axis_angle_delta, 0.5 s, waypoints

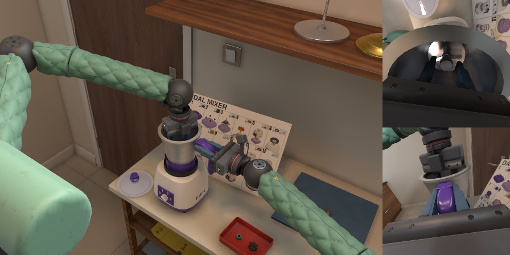R 696 112 289, -1 100 0, 100 1 0, 29. L 696 203 244, 0 0 -100, 94 -35 0, 42. Base. Camera -12 -413 1039, 62 50 -61, 63 -78 0

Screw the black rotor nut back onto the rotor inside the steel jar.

right position: 0.0 0.0 0.1; rotation: 1.00 -0.08 -0.01 0.4; gripper: 0.0
left position: 0.0 0.0 0.0; rotation: -0.01 -0.02 1.00 8.8
base: 0.0 0.0 0.0
